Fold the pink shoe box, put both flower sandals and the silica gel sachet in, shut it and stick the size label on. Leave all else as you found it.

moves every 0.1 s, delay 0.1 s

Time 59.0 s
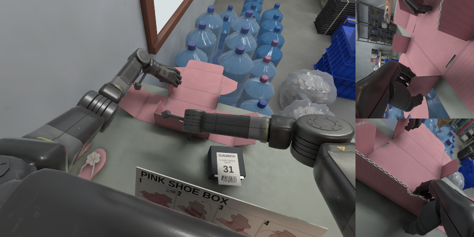C556 R516662339496599489530512595065t515507624i522587626m504587625r488587622l472589609e579585290 L492653403517585550407497537022t515472624i521434625m504435625r487435622l472433609e443597319 E517556

Lt500497500i500505500m500505500r500506500l500506500
Ri500508500 Lt500497500i500505500m500505500r500506500l500506500
Lt500497500i500505500m499505500r500506500l500506500
Lt500496500i500505500m499505500r500506500l500506500
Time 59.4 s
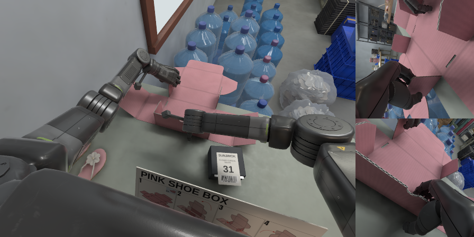C556 R516662339496599489530512595065t515507624i522588625m504587625r488587622l472589609e579585291 L492653403517585550407497537012t515468624i521441625m505442625r487443622l472440609e443597319 E517556

Ri500507499m502505502 Lt500496500i500505500m500505500l501505500
Lt500496500i500505500m500505500
Lt500496500i500505500
Lt500499500i500503500m500501500r500501500l500501500
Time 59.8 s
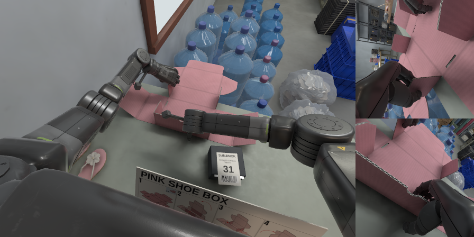C556 R516662339496599489530512595065t515507624i521588625m504587625r488587622l472589609e579585290 L492653403517585550407497537002t515464624i521446626m504447625r487448622l473446610e443597319 E517556

Lt500494498i500504498m500501499r500505500l500504500
Ri500505499m501506501 Lt501487495i499506496m501503498
L500500500t501482493i499508495m501504497
Ri499504500 L499497496501500499500t501484494r501504498
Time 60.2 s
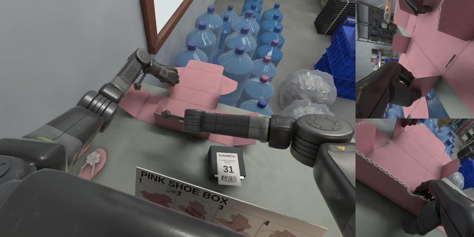C556 R516662339496599489530512595066t515507624i521589625m504586625r488587622l472589609e579585291 L492653403517585550407497537000t515463624i521448625m504449625r487451623l473449610e443597319 E517556

L497493490503500499500t501484494i499509497m500504498
L495490482504499499500l500501500
Ri500504500m501507502 L493490476505499499500
Ri500504500 L493493473505499499500t502483494i500508497m500503499
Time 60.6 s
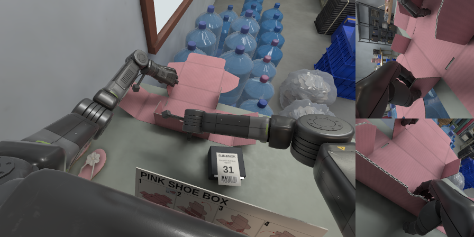C556 R515662339495599489530512595065t515507624i521588625m504586625r488587622l472589609e579585290 L491650399517583554407496536000t515462624i520448625m504449624r487452622l473451610e437603313 E517556

L494495472505498500500
L496499471505497500500
Rm501509502 L496505470505496499500
L495511471504496498500t504482493i499507497m500502499
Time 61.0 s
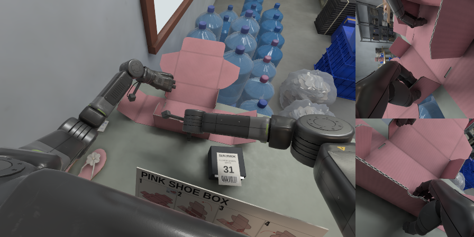C556 R515662339495599489530512595064t515507624i521586625m504585625r488587622l472589609e579585290 L488648388515577562405493532000t513463624i521449625m504450625r487452622l473451610e423612299 E517556

L495515473503496497500
Rm500510502 L496517479502497498500t507482493
L498518486501498499500
Ri499505500 L499521493499499499500t508483494
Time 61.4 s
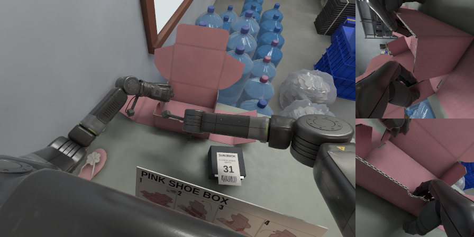C556 R515662339495599488530512595064t515507624i521587625m505586625r488587622l472589609e579585291 L486651380515572568404495527000t512462624i520449625m504450625r487452622l473451610e419616291 E517556

L500524496
L500524499499499500500
Rm499509502 L500522501
Rt499500500 L500519502
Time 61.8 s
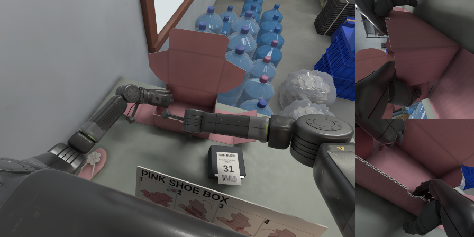C556 R515662340495599489530512595065t515507624i521588625m505587625r488587622l472589609e579585291 L486658378515571568403496526000t517461623i520447625m504449625r487452622l473451610e419618287 E517556

Ri499504500 L500517503t502486495i500511496
Rt500499500i499503500 L499517503t500486495i500511496m501504498
hold
Rt501500500
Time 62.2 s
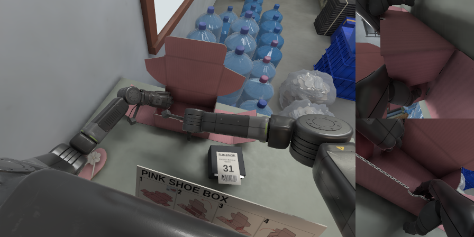C556 R515662340495599488529513595065t514507624i521588625m504587625r488587622l472589609e578585292 L486659378515572568403496525000t518460623i521446626m504449625r488453622l473451610e420618288 E517556

Rm499509502
Ri499502500
L498515501
L497515500501499500500
Rm499509502 L495515498501498500500
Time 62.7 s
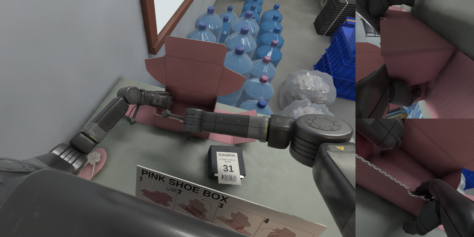C556 R515662340495599488529513595065t515507624i521587625m504586625r488587622l472589609e578585292 L486659378514572567403496525000t517460623i521447626m505449625r488453622l473451610e420618288 E517556

L494515497501497500500
L494515496
Rm498510502 L495515495501499500500
Rm498511502 L496515495501499500500
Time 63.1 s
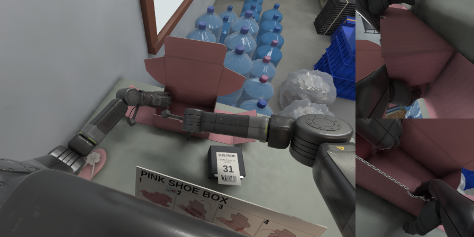C556 R515662340495599488529513595064t515507624i521587625m504586625r488587622l472589609e578585291 L484659377512573568402496521000t516461624i521448626m505449625r487451623l473451610e418618286 E517556

hold
hold
R504503497496500500500i500499500m499502501r500498500l500499500
R504494496i500492500m500493501r500492500l500493500e505493502 L497514495
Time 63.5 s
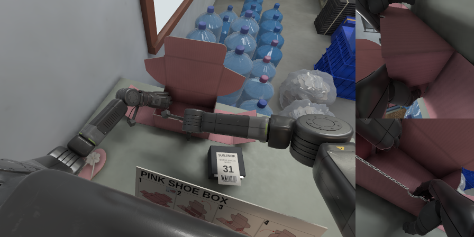C556 R515662339495599488529513595065t515507624i521587625m504586625r488587622l472589609e578585291 L484659377511573568402496520000t516461624i521448625m505449625r487450623l472451610e418618286 E517556

R503481495497499500500i501489500m500488500r500488500l500490500e508486504 L497513495
R500469494498497500500i500489500m501488499r500494500
R500462493t500515499i500496499m500499498r500497500 L497512495
R503461494499498500500t500502500i500498500m500498500r500498500
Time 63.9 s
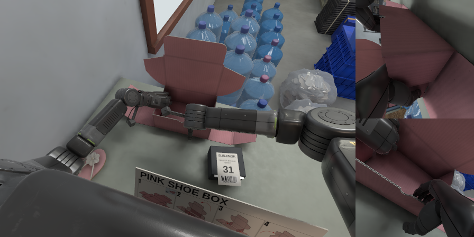C556 R515653336496599485527515595054t515507624i521576626m504576626r488577622l472579609e581580291 L483659376511573568402496520000t516461624i521448625m505449625r487450623l472451610e417618284 E517556

R510462494t500505500i500499500m500498500l500498500e517478501 L497511495
R516464494500499500500t500504500e521477498
R527469494503500500500t500505500e529480492 L498510495
R537477492505500499500t500502500e536484485
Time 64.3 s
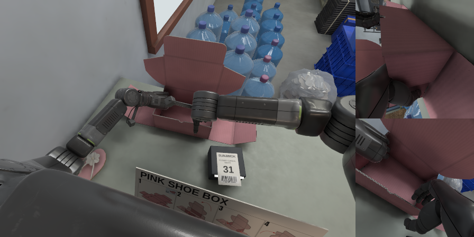C556 R521637334496599486525514596044t515516624i521575625m504574625r488575622l472577609e588571291 L483659376511573568402496520000t516461624i521448625m505449625r487450623l472451610e417618284 E517556

R545487491506500498500t500512498i500493499m500497499e540488479
R549492492507500498500t500502500i500499500m499500500
R551495491507500498500i500501500m500501500
R551495491507500498500
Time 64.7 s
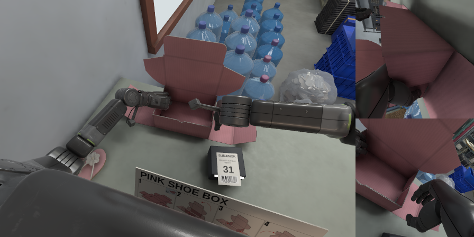C556 R540632331498600496526504597035t515522624i521571625m504573625r488575622l472577609e604566283 L483659376511573568402496520000t516461624i521448625m505449625r487450623l472451610e417618284 E517556

R549496492506500498500e536490465
R549498493505500498500
R550502496503501499500
R549507498501501501500
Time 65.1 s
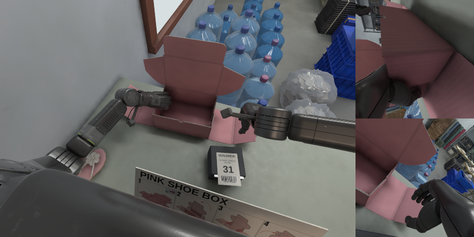C556 R561631328501600504526496597040t515519624i521574625m504575625r488575622l472577609e620562268 L483659376511573568402495520000t516461624i521448625m505449625r487450623l472451610e417618284 E517556

R548512501498502502500e519495468
R547515503495502503500e514493475
R539514504495502503500e509494483
R530512503496501503500e506498487
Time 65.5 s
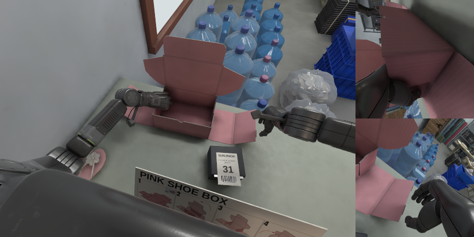C556 R581636329497600500528501596040t515519624i521574625m504575625r488575622l472577609e629561254 L483659376511573568402495520000t516461624i521448625m505449625r487451623l472451610e417618284 E517556

R516506502
hold
R499499500
hold
hold
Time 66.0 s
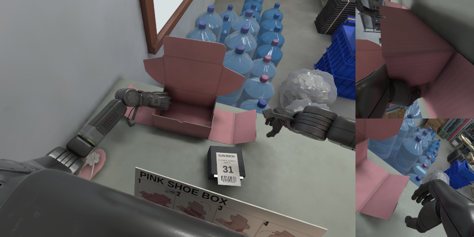C556 R587639329495600498529504596040t515519624i521574625m504575625r488575622l472577609e630560251 L483659376511573568402495520000t516461624i521448625m505449625r487451623l472451610e417618284 E517556

hold
R498500500
R497500501
hold
R498499500
hold
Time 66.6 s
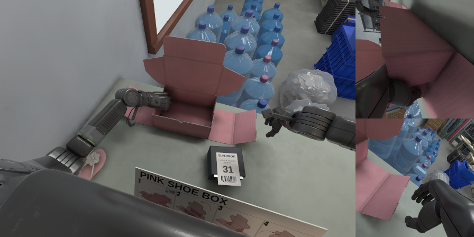C556 R587639330495600498529504596040t515519624i521574625m504575625r488575622l472577609e630560251 L483659376511573568402495520000t516461624i521448625m505449625r487451623l472451610e417618284 E517556

hold
Re500505498
Re500514494
Re500521491
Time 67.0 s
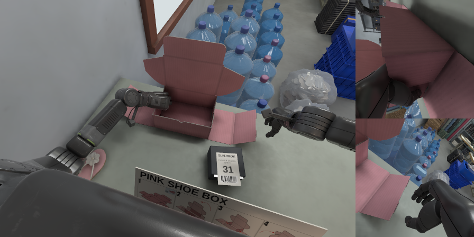C556 R587639329495600498529504596040t515519624i521574625m504575625r488575622l472577609e630561251 L483659376511573568402495520000t516461624i521448625m505449625r487451623l472451610e417618284 E517556

Re499524490
Re498525490
Re496525491
Re495525491
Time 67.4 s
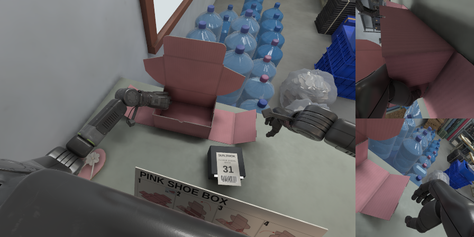C556 R587639329495600498529504596040t515519624i521574625m504575625r488575622l472577609e630570247 L483659376511573568402495520000t516461624i521448625m505449625r487451623l472451610e417618284 E517556

Re494525491
Re493525491
Re491526492
Re490526492
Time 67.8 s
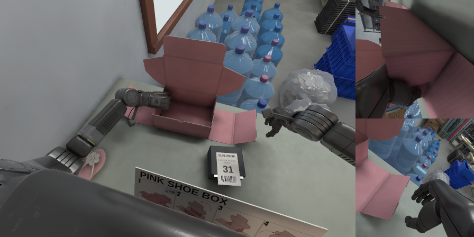C556 R587639329495600498529504596040t515519624i521574625m504575625r488575622l472577609e628581243 L483659376511573568402495520000t516461624i521448625m505449625r487451623l472451610e417618284 E517556

Re489526493
Re487526493
Re485527494
Re482528494
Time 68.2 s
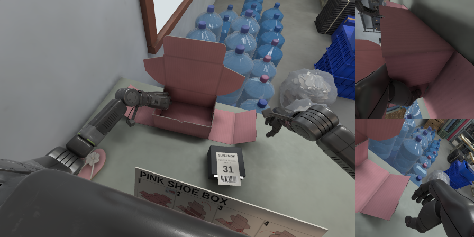C556 R587639329495600498529504596040t515519624i521574625m504575625r488575622l472577609e623592239 L483659376511573568402495520000t516461624i521448625m505449625r487450623l472451610e417618284 E517556

Re483524495
hold
hold
hold
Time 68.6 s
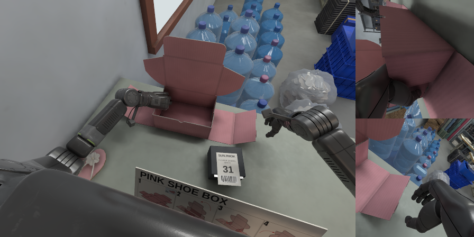C556 R587639329495600498529504596040t515519624i521574625m504575625r488575622l472577609e618601237 L483659376511573568402495520000t516461624i521448625m505449625r487451623l472451610e417618284 E517556

R500509500500501501500
R499519500501501503500
R498529500502500505500
R497533501502500507500
